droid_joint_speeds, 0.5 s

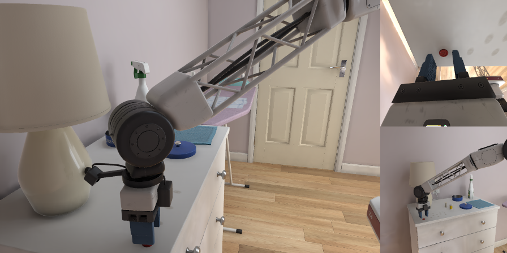R joints -39 26 18 75 0 61 29, 782 625 35, 0 0 -100, 17 -98 0, 37. Camera 585 1021 376, 26 -91 -32, -96 -27 -1

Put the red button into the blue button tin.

[0.00, 0.02, 0.02, 0.01, 0.00, -0.05, 0.00, 0.60]
